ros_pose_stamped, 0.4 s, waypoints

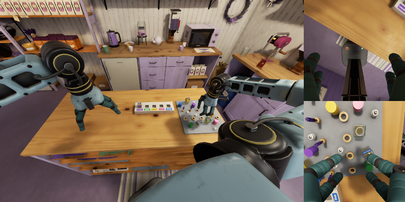R 265 -521 131, 0 1 -100, -80 60 0, 41, tips 19 -29 131, 19 29 131, -19 29 131, -19 -29 131. L 409 8 313, 0 0 -100, 0 -100 0, 112, tips 19 66 131, 19 -66 131, -19 -66 131, -19 66 131. Head -33 47. Camera 111 -37 636, 57 -37 -73, -54 -84 0
right_pose: {position: {x: 0.2648, y: -0.5209, z: 0.1315}, orientation: {x: -0.446, y: 0.895, z: 0.002, w: 0.003}}
right_gripper: {position: 0.0412}
right_thumb: {thumb_x: 0.0186, thumb_y: -0.0286, thumb_z: 0.1312}
right_index: {index_x: 0.0186, index_y: 0.0288, index_z: 0.1310}
right_middle: {middle_x: -0.0186, middle_y: 0.0290, middle_z: 0.1311}
right_ring: {ring_x: -0.0186, ring_y: -0.0290, ring_z: 0.1311}
left_pose: {position: {x: 0.4086, y: 0.0080, z: 0.3129}, orientation: {x: -1.000, y: 0.000, z: -0.001, w: 0.000}}
left_gripper: {position: 0.1117}
left_thumb: {thumb_x: 0.0186, thumb_y: 0.0661, thumb_z: 0.1310}
left_index: {index_x: 0.0186, index_y: -0.0661, index_z: 0.1310}
left_middle: {middle_x: -0.0186, middle_y: -0.0661, middle_z: 0.1310}
left_ring: {ring_x: -0.0186, ring_y: 0.0661, ring_z: 0.1310}
head: {pan: -0.575, tilt: 0.821}

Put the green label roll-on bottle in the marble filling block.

right_pose: {position: {x: 0.2077, y: -0.5735, z: 0.1082}, orientation: {x: -0.434, y: 0.901, z: 0.000, w: -0.002}}
right_gripper: {position: 0.0416}
right_thumb: {thumb_x: 0.0186, thumb_y: -0.0287, thumb_z: 0.1312}
right_index: {index_x: 0.0186, index_y: 0.0286, index_z: 0.1310}
right_middle: {middle_x: -0.0186, middle_y: 0.0292, middle_z: 0.1311}
right_ring: {ring_x: -0.0186, ring_y: -0.0292, ring_z: 0.1311}
left_pose: {position: {x: 0.4088, y: 0.0080, z: 0.3129}, orientation: {x: -1.000, y: -0.001, z: -0.001, w: 0.001}}
